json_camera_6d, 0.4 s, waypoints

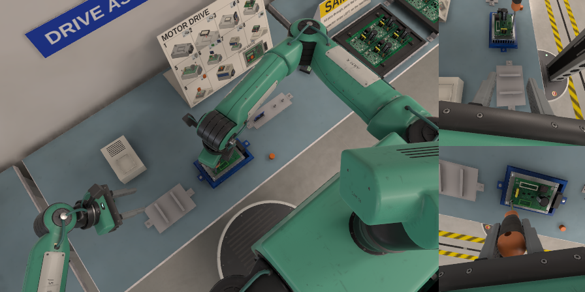R -10 36 897, -2 35 94, 48 -82 31, 32. L -227 149 839, 64 -9 76, 46 84 -29, 48. Base. Camera 1064, 1 -34 -94
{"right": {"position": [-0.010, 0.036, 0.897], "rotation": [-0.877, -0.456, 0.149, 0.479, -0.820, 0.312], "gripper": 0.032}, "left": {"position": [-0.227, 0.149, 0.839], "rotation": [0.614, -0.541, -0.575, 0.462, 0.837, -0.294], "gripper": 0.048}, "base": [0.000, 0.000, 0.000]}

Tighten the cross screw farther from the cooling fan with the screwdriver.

{"right": {"position": [-0.009, 0.037, 0.901], "rotation": [-0.372, -0.873, 0.317, 0.928, -0.343, 0.145], "gripper": 0.012}, "left": {"position": [-0.227, 0.149, 0.839], "rotation": [0.614, -0.541, -0.575, 0.462, 0.837, -0.294], "gripper": 0.048}, "base": [0.000, 0.000, 0.000]}
